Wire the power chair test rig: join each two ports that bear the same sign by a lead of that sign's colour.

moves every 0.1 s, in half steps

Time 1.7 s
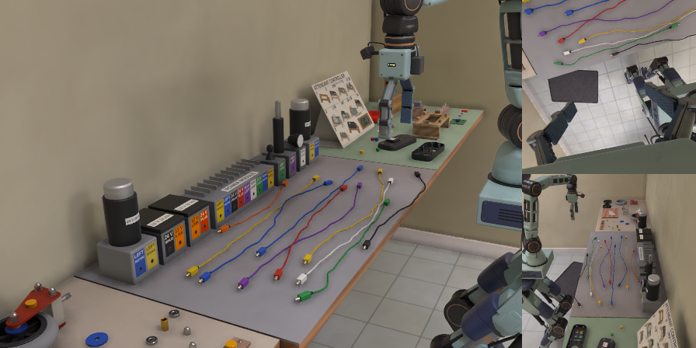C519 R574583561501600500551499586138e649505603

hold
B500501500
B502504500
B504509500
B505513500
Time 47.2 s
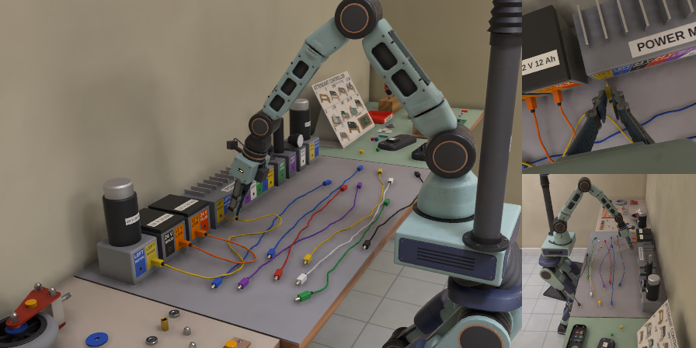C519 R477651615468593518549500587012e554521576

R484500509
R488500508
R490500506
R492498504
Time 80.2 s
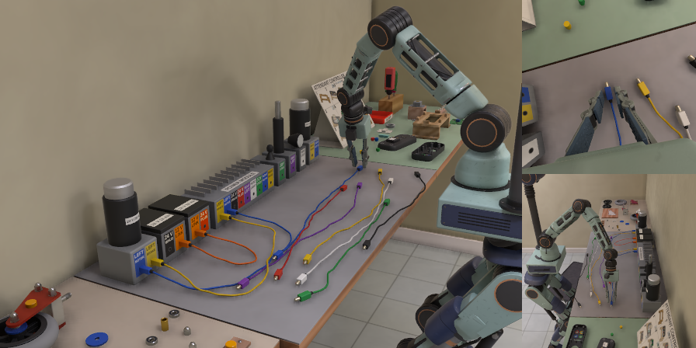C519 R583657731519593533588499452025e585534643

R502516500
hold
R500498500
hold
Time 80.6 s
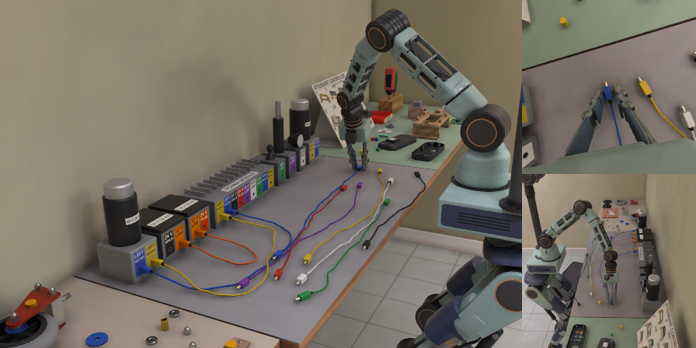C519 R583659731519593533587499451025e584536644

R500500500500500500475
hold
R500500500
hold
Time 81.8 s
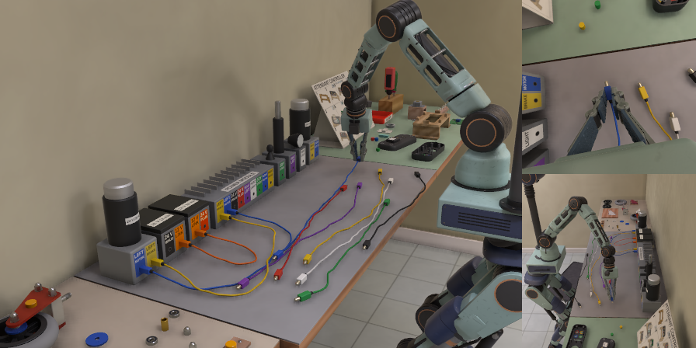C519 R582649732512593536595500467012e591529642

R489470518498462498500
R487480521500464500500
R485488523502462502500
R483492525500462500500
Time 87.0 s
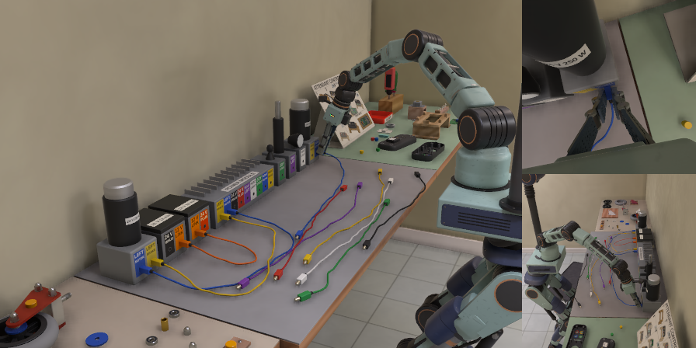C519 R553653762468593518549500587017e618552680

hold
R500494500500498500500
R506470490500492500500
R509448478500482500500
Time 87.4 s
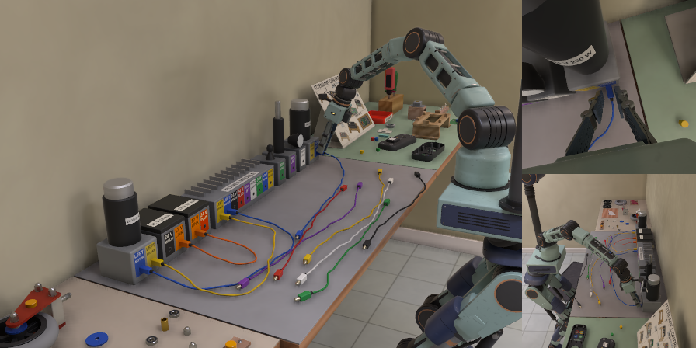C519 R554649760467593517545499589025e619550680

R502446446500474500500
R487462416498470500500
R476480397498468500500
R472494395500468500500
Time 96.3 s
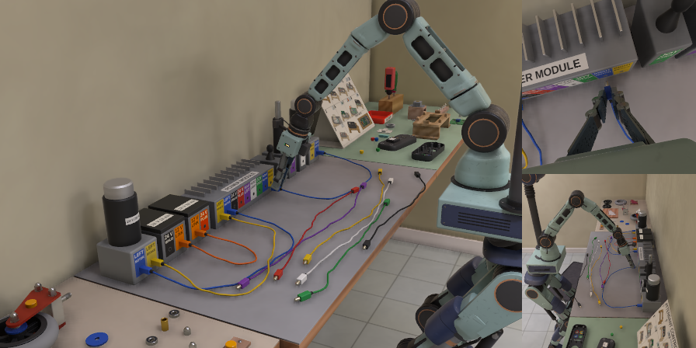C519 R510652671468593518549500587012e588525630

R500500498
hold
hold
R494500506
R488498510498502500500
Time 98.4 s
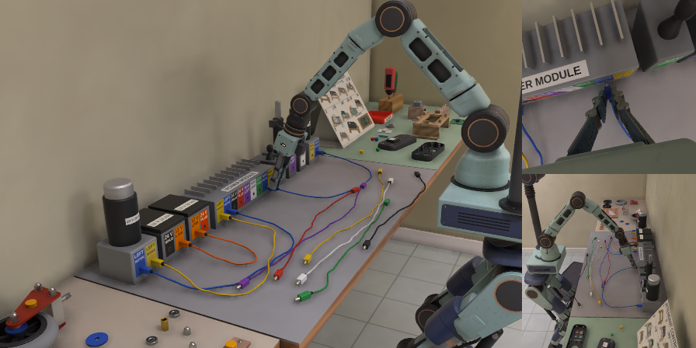C519 R507652673468593518549500587012e587527631

R498502500
R494500504
R492500506
R488498506
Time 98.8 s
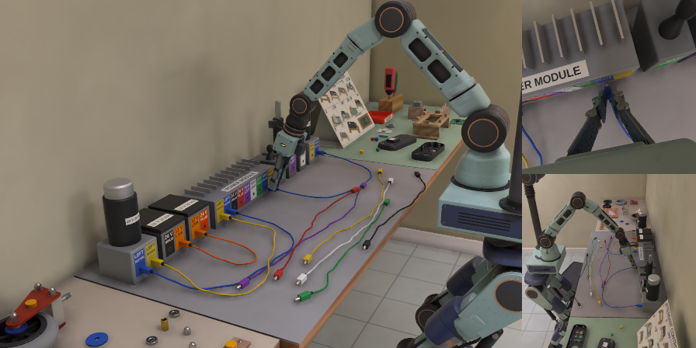C519 R507652673469594517549500587012e586527632

R488498506
R486496509502500504500
R484498509
R484500509502500506500
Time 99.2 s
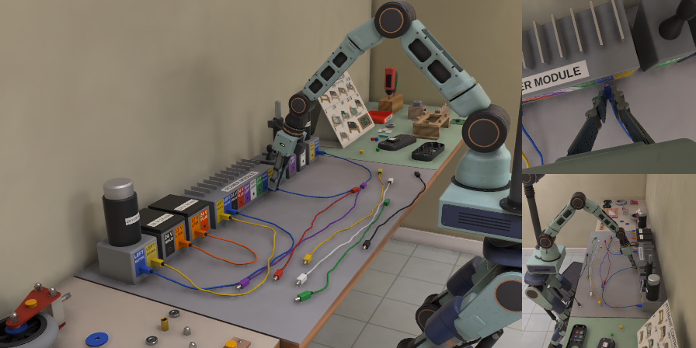C519 R507652673470594517549500587012e586528632

hold
R482500511
hold
hold
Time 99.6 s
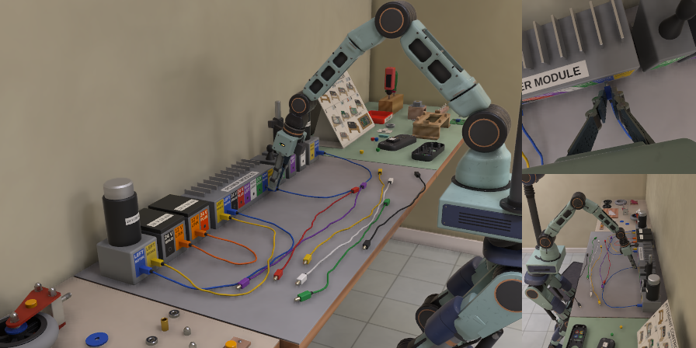C519 R507652673470594517549500587012e586528632

R494502504
R502500498502500504500
R504494498
R504488498
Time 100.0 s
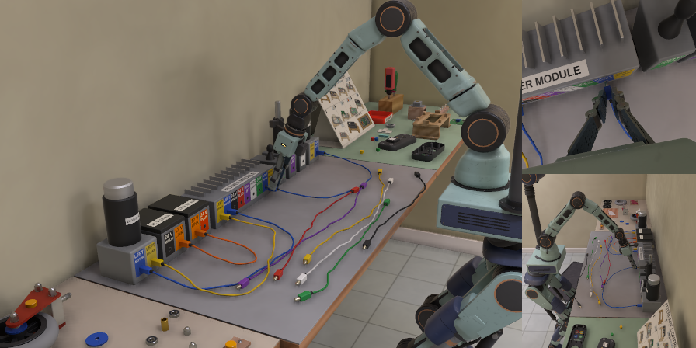C519 R507652673468593518549500587012e587526631

R500492500
R494498504
R490500506
R490498506
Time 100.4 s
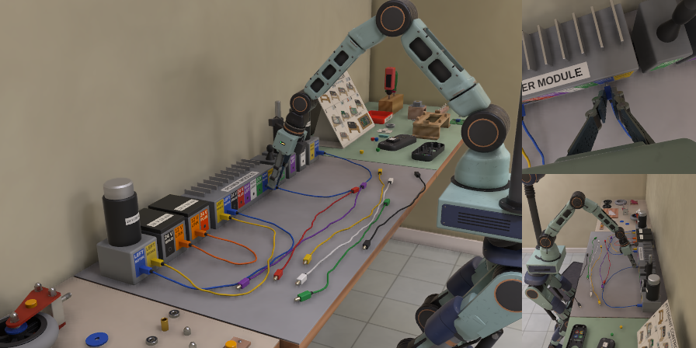C519 R507651673468593517549500587012e587527632

R492496504
R492494504
R492494502502500502500
R492498504
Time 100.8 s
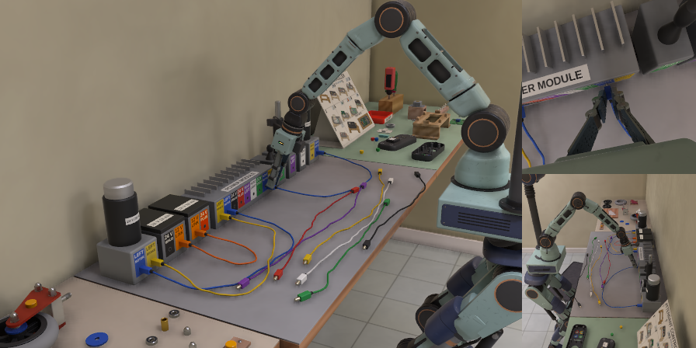C519 R506651674469594517549500587012e586527632

R494498502502500504500
hold
hold
R492498504
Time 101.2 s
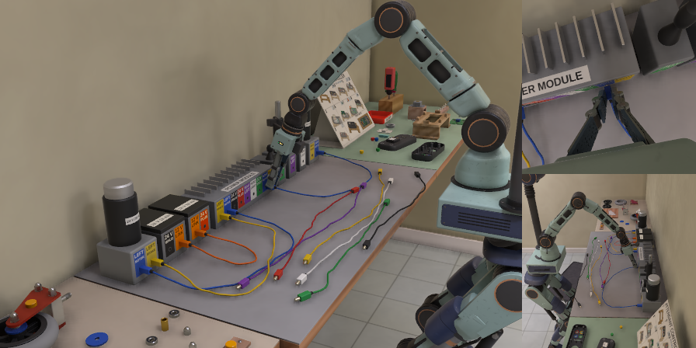C519 R505651674468593518549500587012e586527632

R488500508
R486502509
R488502508502500504500
R486502509
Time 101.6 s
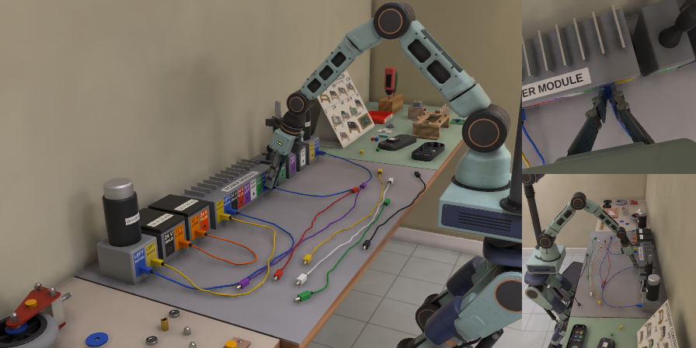C519 R505651674468593518549500587012e586528632

hold
hold
R494500504500500502500
R500500500500500500500
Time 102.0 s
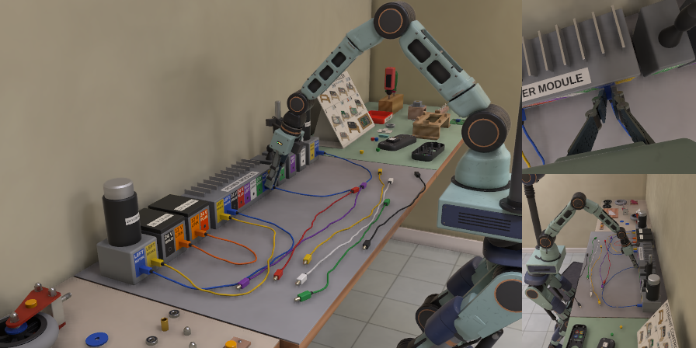C519 R505651674468593518549500587012e586528632

R502500500
hold
hold
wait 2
R504502500
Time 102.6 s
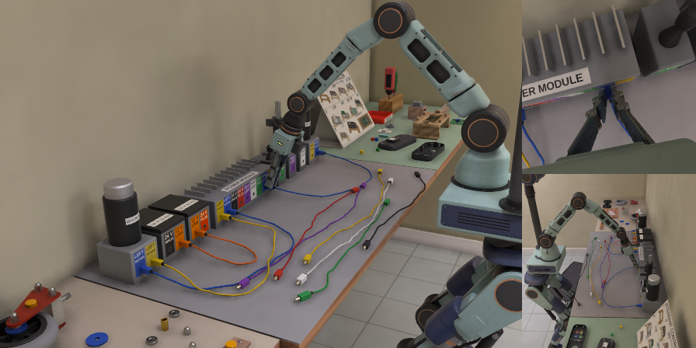C519 R505651674468593518549500587012e586528632

hold
hold
R502502500500500498513
hold
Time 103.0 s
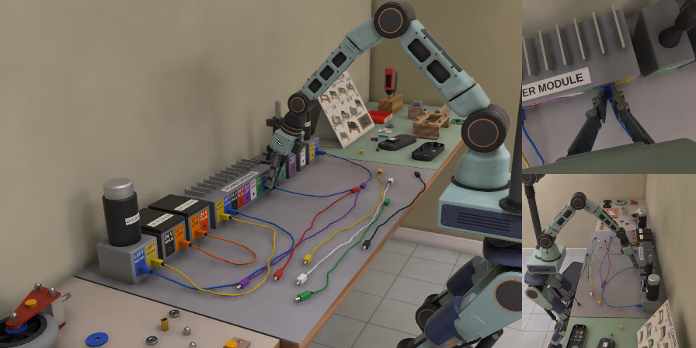C519 R505651674468593518549500587012e586528632

hold
R502494498
R508470492500492500500
R513450479500482502500
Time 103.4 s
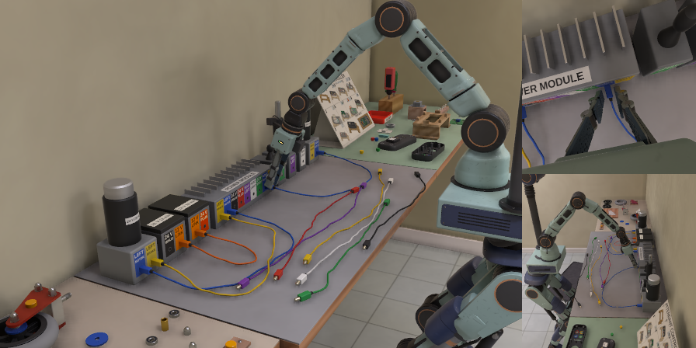C519 R506649674468593517547500588025e588526632

R512450455500472502500
R509464430500464500500
R505480410500460498500
R500494402500460500500
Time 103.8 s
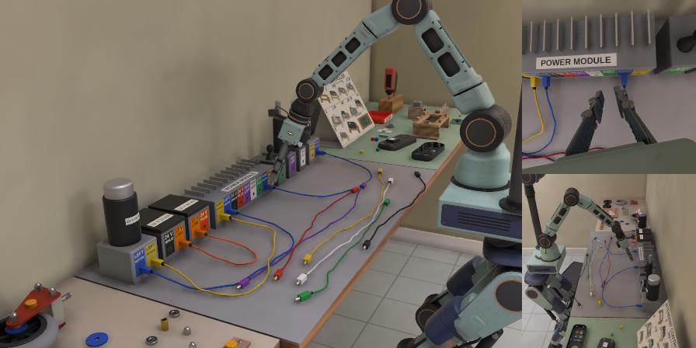C519 R508641660464593509524500597025e597520631

R498502398500462500500
R498502400500462500500
R498502400498462500500
R498504400498462498500
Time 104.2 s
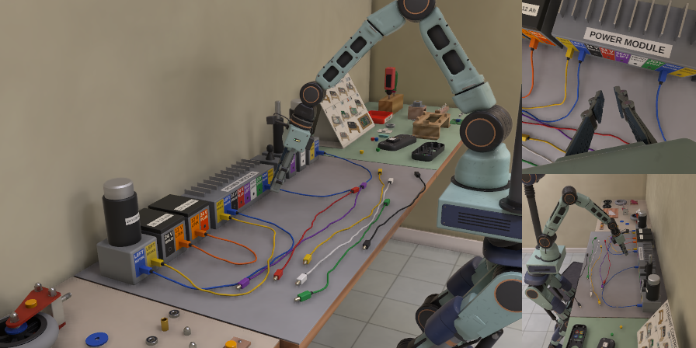C519 R508641638462593498495500600026e599518629

R498502398500462498500
R498502398500462500500
R498502400498462500500
R498504400498460500500
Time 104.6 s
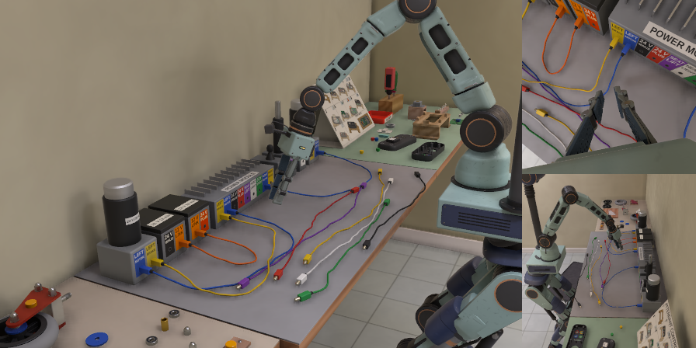C519 R507641616465593488466500594025e598518627

R496504398498460500500
R498502398498462500500
R498502398500462500500
R498502396500462500500
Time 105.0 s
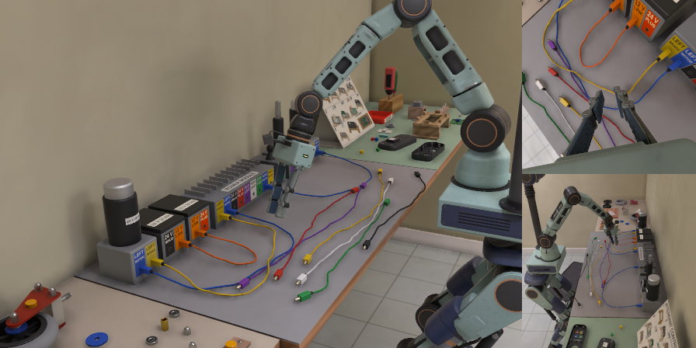C519 R507642593470593478440500580025e593520626

R496502398498462500500
R496502398498462500500
R498502400500462500500
R498502398500460500500
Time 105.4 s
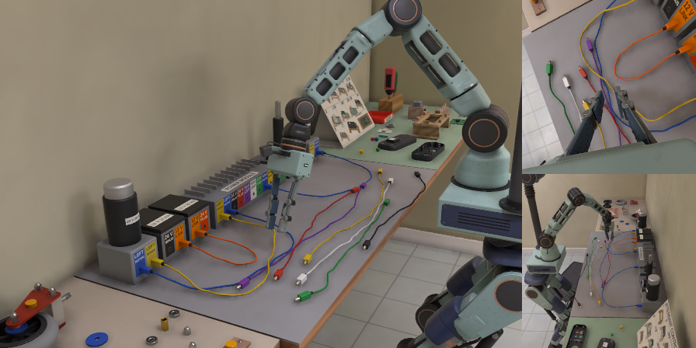C519 R507643571478593470420500560025e586525622

R498502398498462500500
R496504408498466500500
R497502420498470502500
R498502442500478502500
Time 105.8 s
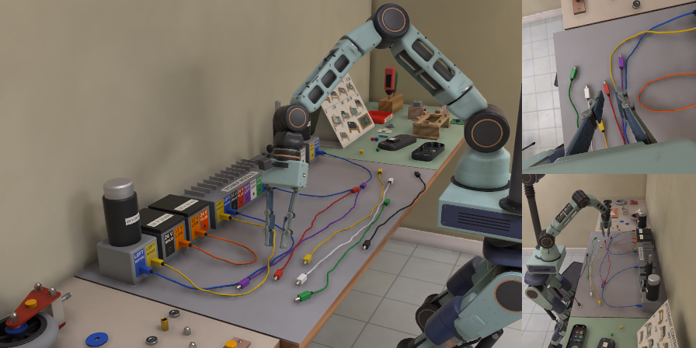C519 R506643551487593465407500536025e577531618

R501500470500488500500
R502500490
hold
hold
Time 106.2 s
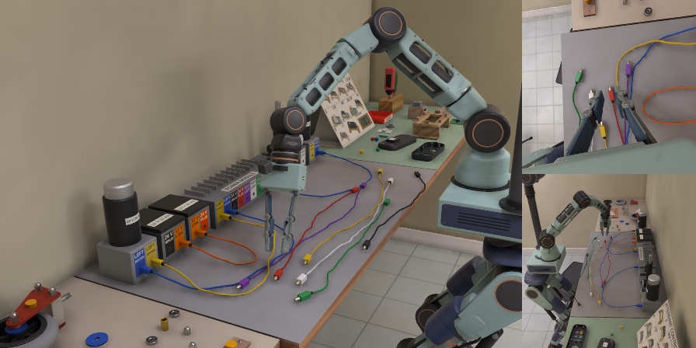C519 R506643547489593465405500531025e575533616

hold
hold
R498500500
R496500500
R498500500
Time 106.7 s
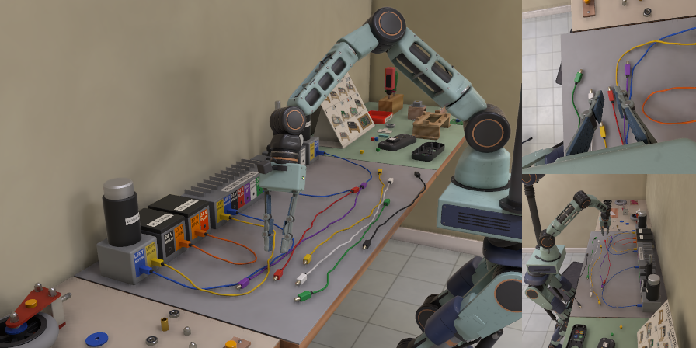C519 R506643547489593464405500532025e575533616

hold
hold
R502522504500502500500
R506544508500506500500
R506556508
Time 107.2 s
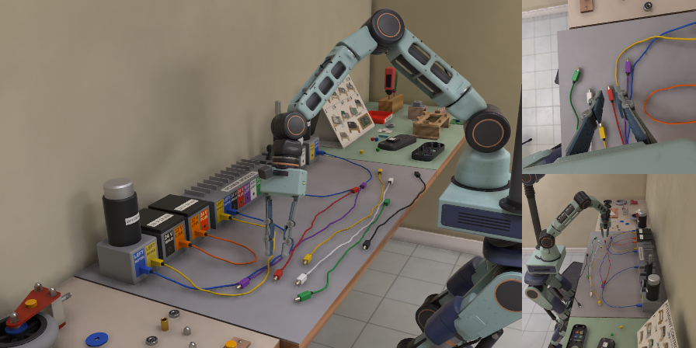C519 R506648548488593465406501533026e574534616

R504554508500504500500
R502544506
R502530502
R502514502
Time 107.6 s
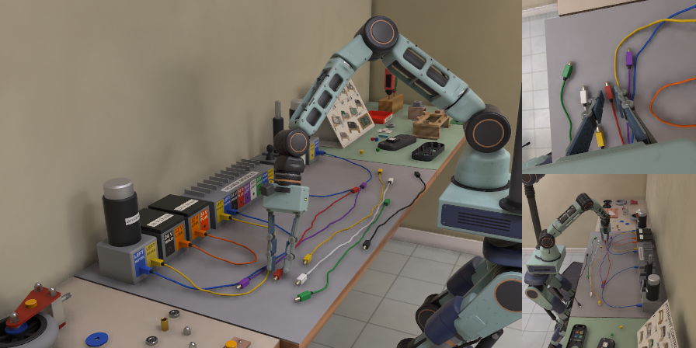C519 R507658549488593465406501535025e571538616

R500504500
hold
hold
R500500500500500500475
hold
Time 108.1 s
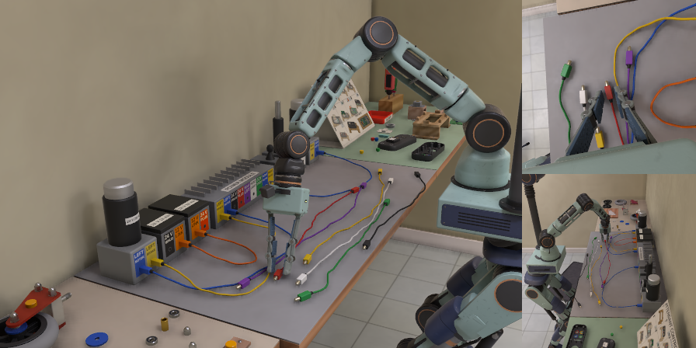C519 R507658549487593465406501535025e570538616

hold
hold
hold
hold
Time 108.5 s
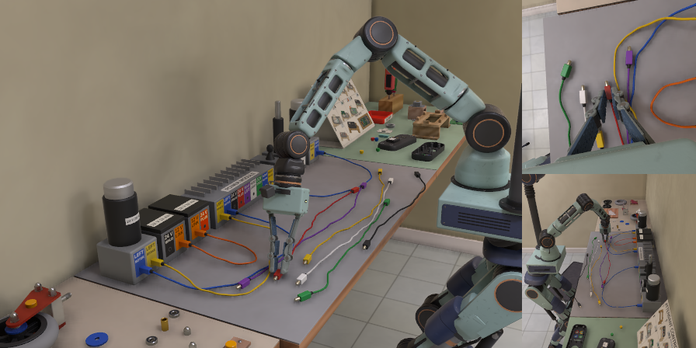C519 R507658549487593465406501535013e570538616

hold
hold
hold
hold
R500474502500510500500
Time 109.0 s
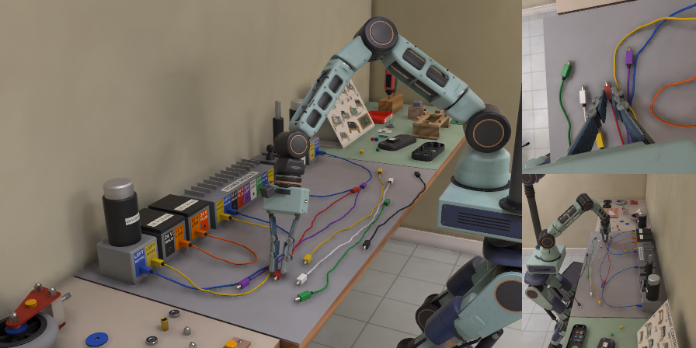C519 R507658549487593465406501535012e570538616

R498450504500522500500
R492446512500530500500
R485456521500536500500
R479472531500538500500
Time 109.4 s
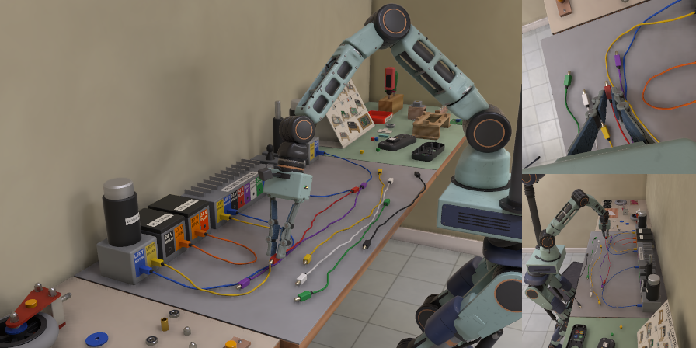C519 R505648552480593468416500554012e578529612

R475482535500538500500
R471490537500538500500
R472494541500538500500
R472496541500538500500
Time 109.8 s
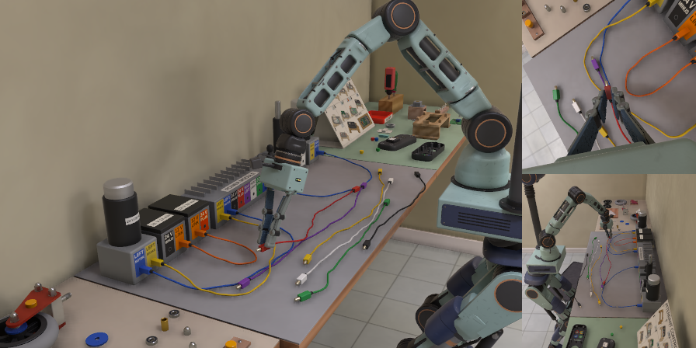C519 R500645560472593475435501576012e581526608

R471496539500538500500
R471496539502538500500
R472496541502538500500
R472498541500538500500
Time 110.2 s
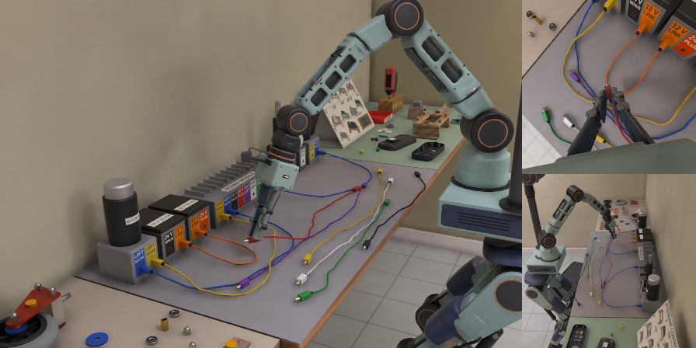C519 R493644569466593484459500591012e582525603

R470498541500538500500
R472498541502538500500
R471498539502538502500
R469496539500538502500
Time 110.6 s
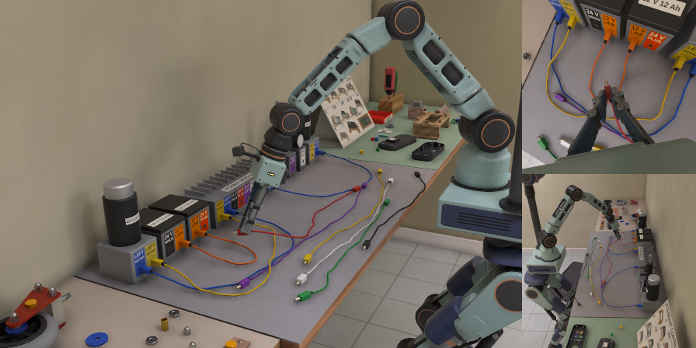C519 R487644578463593495487500599012e581526597

R469496539500538500500
R472496541500538500500
R471498539500538500500
R469502539500538500500
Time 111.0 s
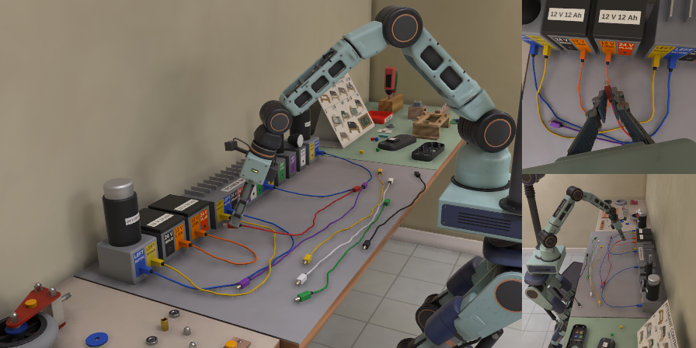C519 R480643586463593505516501599012e579529592

R466506541502538500500
R464516541502538500500
R463528535500534502500
R467536529500524502500
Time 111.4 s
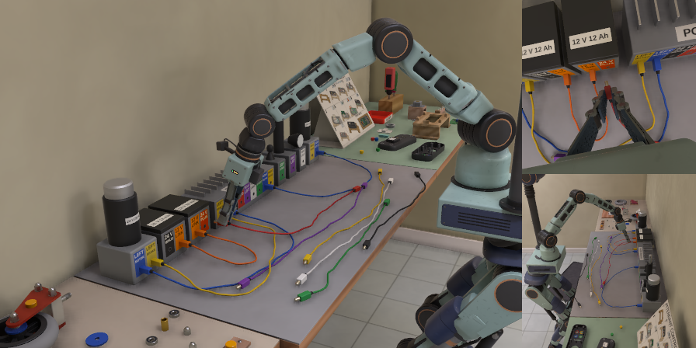C519 R473647595467593516543500591012e572537587

R475536519500516502500
R484522511
hold
R500498500500500500500
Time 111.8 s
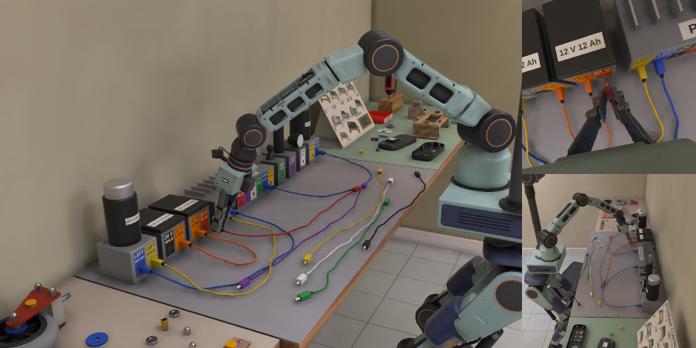C519 R469652597467593518549500587012e568543587

hold
hold
R492502504
R486500509502500502500
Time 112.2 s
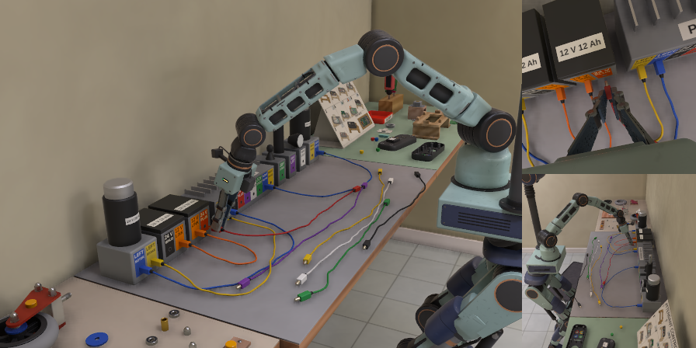C519 R468652598467593518549500587012e568543587

R484500511
R486500509
R488502506
R490500506
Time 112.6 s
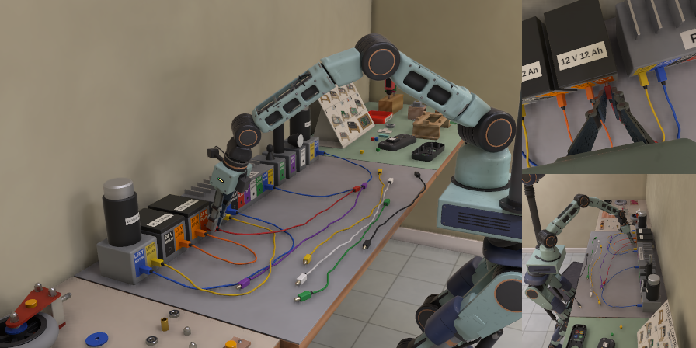C519 R466652599467592519549500587012e566545587

R490498504
R492498504500500502500
R494498504
R494500504
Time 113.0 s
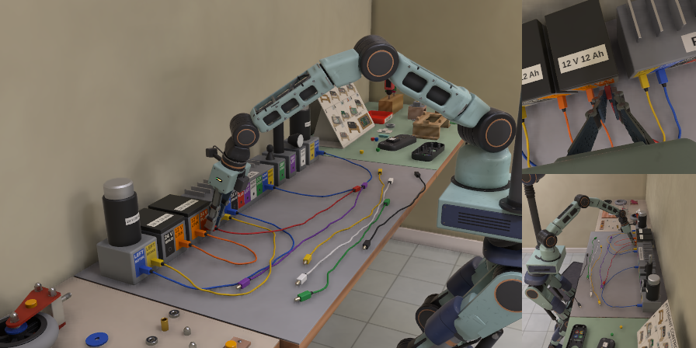C519 R465652600467592519549500587012e566546588

hold
hold
R490500506
R484502509502500504500
R482502511
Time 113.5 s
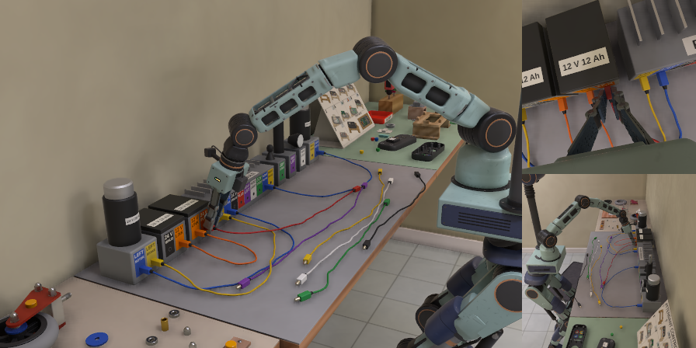C519 R464652601467592519549500587012e565547588

R482502511
hold
R482502511
hold
hold
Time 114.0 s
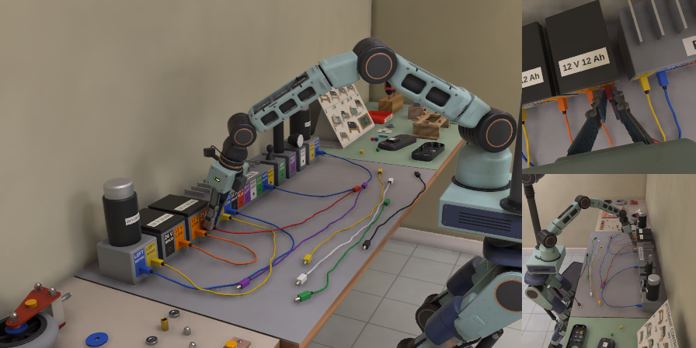C519 R463652601467593519549499587012e565547589

R492502504500500504500
R502502500500500502500
R504502500
hold
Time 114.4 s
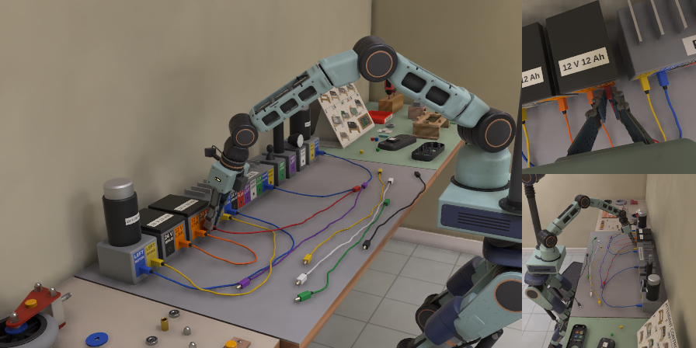C519 R464652601466592519549500587012e565546588

hold
R502500500500500498513
R500502500
R500500500
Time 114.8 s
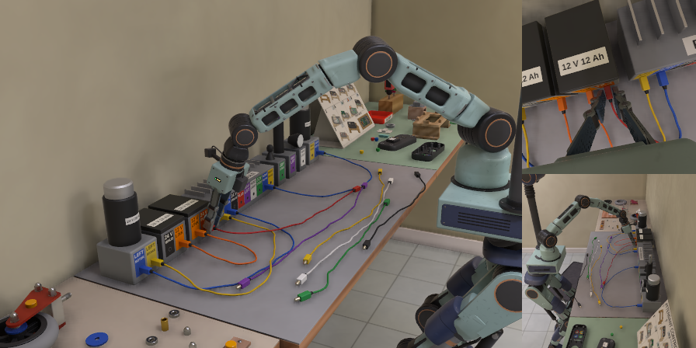C519 R464652601467592519549500587024e565546588

R500494500500502500500
R510472500498510500500
R524452499498518498500
R545448512500526498500
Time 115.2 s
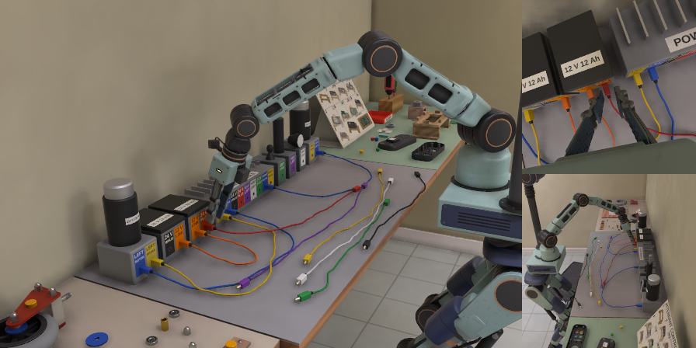C519 R467645601469593521557500582025e568543587

R559462532500534498500
R570480547500536500500
R576494555500538500500
R580502559500538498500
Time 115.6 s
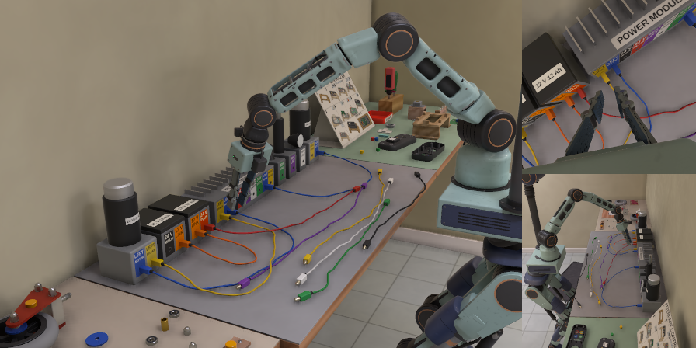C519 R483641611476593529577501564025e576534585

R578502559500538498500
R578502561500538498500
R578502561500538498500
R578504561500538498500
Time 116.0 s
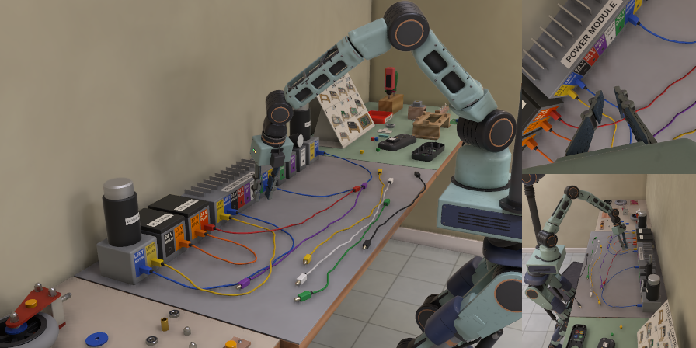C519 R500641625485593534592501539025e582528585

R578504561502538498500
R578502561502538498500
R578502559500536498500
R578502561500538498500
